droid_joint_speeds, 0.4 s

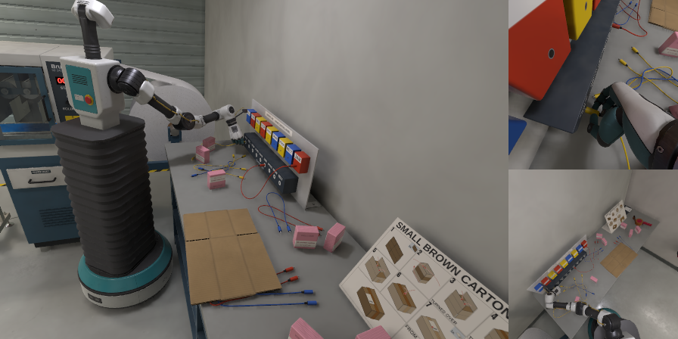R joints 39 22 51 -13 -91 140, 518 -549 65, 45 -18 -88, -77 -58 -28, 0, tips 16 37 105, 18 58 108, 7 43 65, -9 41 58, -20 38 54. Torso joints 435. Base. Camera -1035 -1116 764, 85 26 -47, 34 -94 9

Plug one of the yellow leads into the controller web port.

[0.05, 0.00, -0.08, -0.01, 0.04, -0.01, 1.00, 0.000, 0.000, 0.000, 0.000, 0.000, 0.000, 0.000, 0.000, 0.000, 0.000, 0.000, 0.000, 0.000, 0.000, 0.000, 0.000, 0.000, 0.000, 0.000]
